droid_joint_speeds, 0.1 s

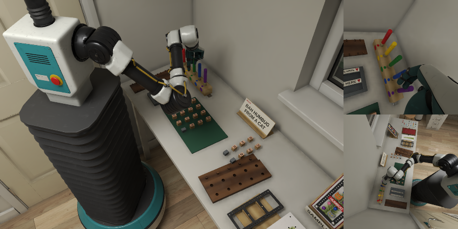R joints 2 43 118 37 -88 22, 410 -381 979, -20 1 -98, 98 -6 -20, 60, tips 15 9 124, 24 85 125, 7 84 126, -10 40 66, -22 39 59. Torso joints 439. Base. Camera -679 -666 1850, 63 24 -74, 29 -96 -7

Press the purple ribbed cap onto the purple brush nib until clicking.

[0.05, -0.05, -0.04, -0.03, -0.03, -0.04, 0.38, 0.000, 0.000, 0.000, 0.000, 0.000, 0.000, 0.000, 0.000, 0.000, 0.000, 0.000, 0.000, 0.000, 0.000, 0.000, 0.000, 0.000, 0.000, 0.00]
